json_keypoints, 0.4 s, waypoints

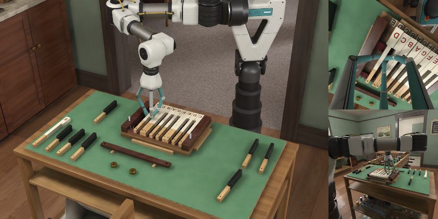R 326 -472 58, -3 -5 -100, 50 86 -6, 6, tips 0 -15 199, 4 6 197, -5 6 197. Base. Camera 1845 -456 1072, -84 2 -54, 4 100 -3
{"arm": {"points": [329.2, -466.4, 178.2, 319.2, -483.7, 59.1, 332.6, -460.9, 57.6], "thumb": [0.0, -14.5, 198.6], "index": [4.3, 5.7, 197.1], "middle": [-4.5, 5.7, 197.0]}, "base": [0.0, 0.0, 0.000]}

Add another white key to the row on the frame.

{"arm": {"points": [328.9, -466.8, 180.7, 318.5, -484.5, 61.5, 333.4, -459.2, 60.1], "thumb": [0.0, -15.5, 198.7], "index": [5.4, 5.9, 197.3], "middle": [-5.8, 5.9, 197.4]}, "base": [-0.1, -0.5, 0.001]}
